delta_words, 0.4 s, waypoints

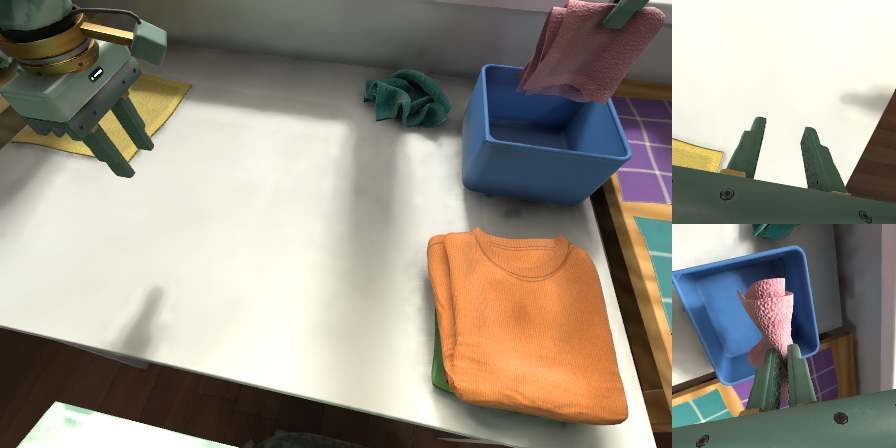R 339 192 428, 7 95 29, 19 -30 93, 9. L -248 288 285, -1 100 -1, -20 -1 -98, 36. Base. Head 12 57. Camera 448, 0 84 54, 100 0 0

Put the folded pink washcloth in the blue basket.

R right 8 down 60 away 42 tipaway 10 tipright 2 close 4 L right 0 B500500500
